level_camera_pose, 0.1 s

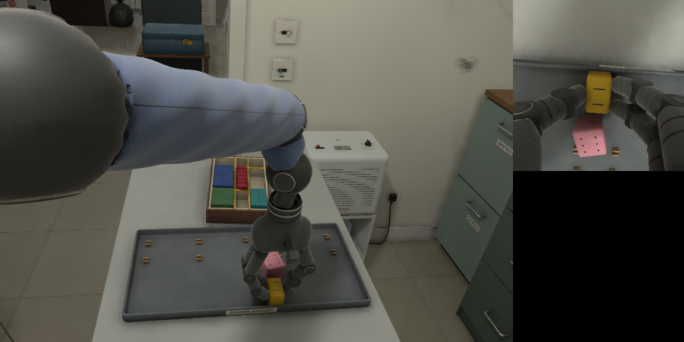R 75 627 589, 0 100 0, -99 0 -13, 26, tips 0 -25 176, 15 24 178, -15 23 178. Base. Camera 677, 3 53 85, 100 -6 0
R519657397500600500401500487026t500500500i500500500m500500500 B500500500

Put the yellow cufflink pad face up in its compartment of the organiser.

R519657397500600500401500487010t500511497i500492498m500490497
